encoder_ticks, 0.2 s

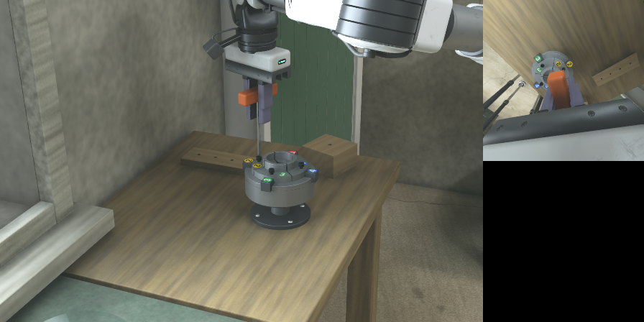R joints -43 108 89 118 74 82 -117, 647 -125 192, 0 -1 -100, 68 -73 0, 19. Torso joints 662. Base. Camera 695 1112 687, -1 -90 -43, -100 3 -3
1553,3273,3061,3389,2887,2984,722,19,662,0,0,2048

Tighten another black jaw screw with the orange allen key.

1555,3301,3079,3388,2870,2961,420,0,661,0,0,2048
